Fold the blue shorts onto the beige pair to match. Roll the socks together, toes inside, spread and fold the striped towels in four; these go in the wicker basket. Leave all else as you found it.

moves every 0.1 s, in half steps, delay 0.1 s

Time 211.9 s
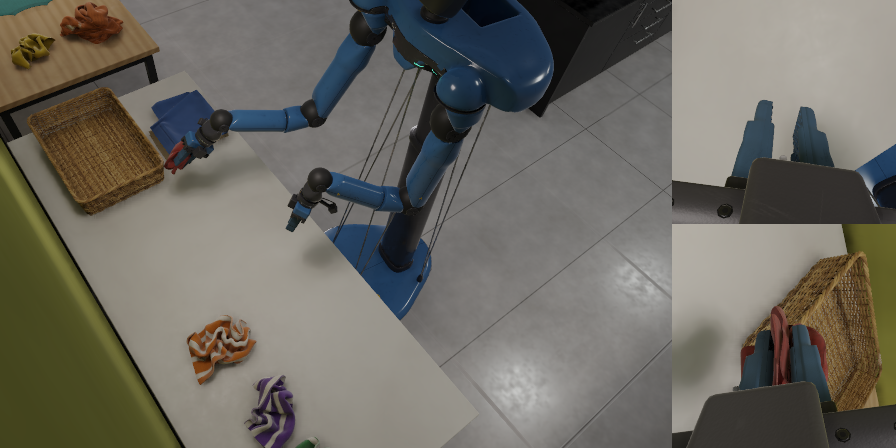C556 R383882561434571476433429476015e497851600 L483885504464593487522522595019e578859519

B501490502
B501490502
B501491503
B502490503
B502489503
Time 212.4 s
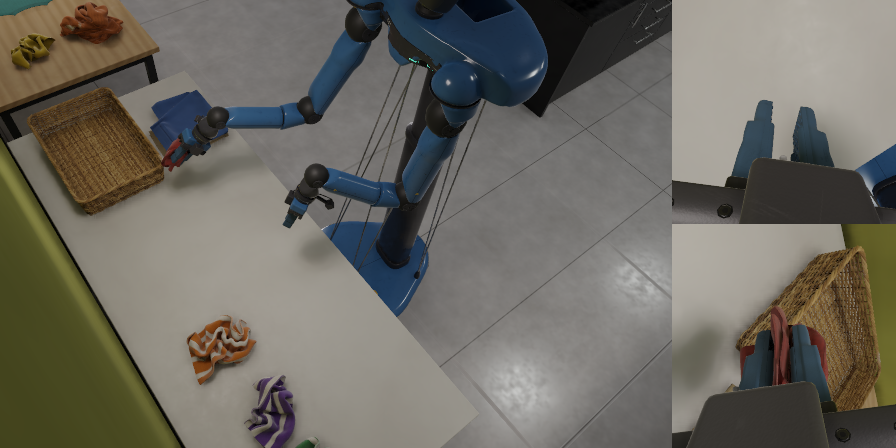C556 R380883563434571475433429476015e494851604 L480885508465593487521522595019e575859523

B501489503
B501489502
B502489502
B502489503
B501488503
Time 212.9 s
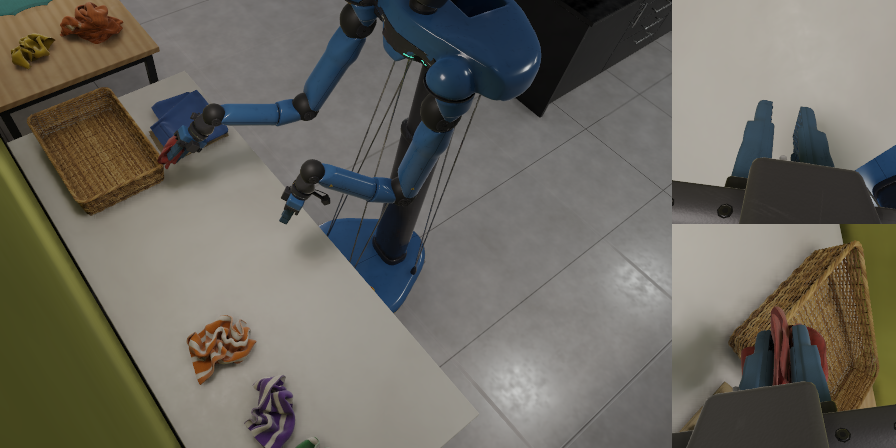C556 R376882566434571475434429475015e490851608 L477885511465593486520522596019e572859528

B501488503
B502488503
B502487503
B502487503
B502487504
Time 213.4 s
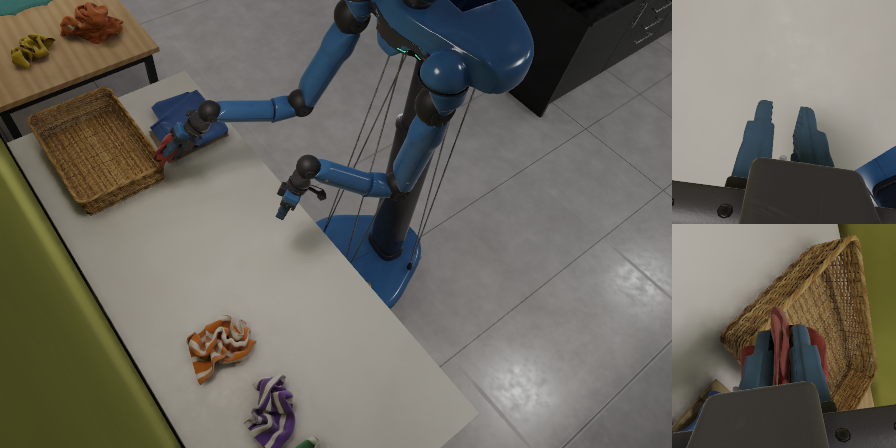C556 R372882569434571474434429474015e485851612 L474885515465593486519521596019e568859533

B502487504
B502486503
B502486503
B502486504
B501486504
